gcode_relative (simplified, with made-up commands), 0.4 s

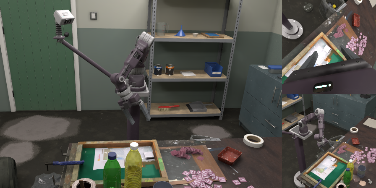R 472 -14 196, 8 49 -87, 48 75 46, 92. Camera 1698 -178 852, -92 12 -38, 12 99 4

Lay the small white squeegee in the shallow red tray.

G91 G1 X31.6 Y18.1 Z-71.3 A0.6 B23.5 C-26.8 S89.0
